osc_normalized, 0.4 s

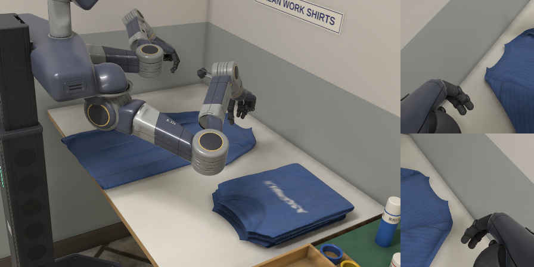R 545 -183 988, 7 3 -100, 92 38 8, 38, tips 15 20 124, 23 74 126, 6 73 125, -10 40 66, -21 39 60. L 541 291 989, 7 -3 -100, -93 37 -8, 38, tips 15 -20 124, 24 -73 125, 6 -73 125, -10 -40 66, -21 -39 59. Base. Camera -368 -1301 1692, 50 72 -47, 84 -54 7

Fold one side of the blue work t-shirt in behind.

[-0.038, -0.031, -0.113, 0.022, -0.033, 0.198, 0.21, 0.000, 0.000, 0.000, 0.000, 0.000, 0.000, 0.000, 0.000, 0.000, 0.000, 0.000, 0.000, 0.000, 0.000, 0.000, -0.080, 0.046, -0.121, -0.029, -0.031, -0.213, 0.20, 0.000, 0.000, 0.000, 0.000, 0.000, 0.000, 0.000, 0.000, 0.000, 0.000, 0.000, 0.000, 0.000, 0.000, 0.000, 0.000, 0.000, 0.000]
